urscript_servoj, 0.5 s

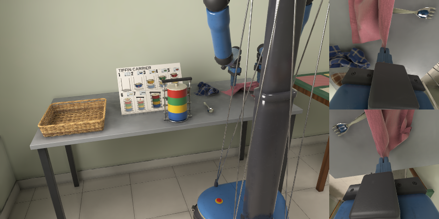R joints 12 12 85 0 -96 -101, 499 -303 97, 0 1 -100, 100 -1 0, 2. L joints -37 27 63 0 -89 -53, 488 -97 99, 0 0 -100, -100 1 0, 2. Torso joints 806. Base. Camera -1108 702 715, 89 -17 -42, -21 -98 -4
servoj([0.2088, 0.2033, 1.4756, 0.0076, -1.6840, -1.7641]) # right
rq_move(249) # right
servoj([-0.6544, 0.4659, 1.0918, 0.0011, -1.5533, -0.9298]) # left
rq_move(250) # left
set_torso([0.806])
set_base([0.000, 0.000, 0.0000])

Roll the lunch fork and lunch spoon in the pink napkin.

servoj([0.1903, 0.2773, 1.3797, 0.0029, -1.6596, -1.7459]) # right
rq_move(246) # right
servoj([-0.6104, 0.5596, 0.9381, -0.0020, -1.4972, -0.9700]) # left
rq_move(255) # left
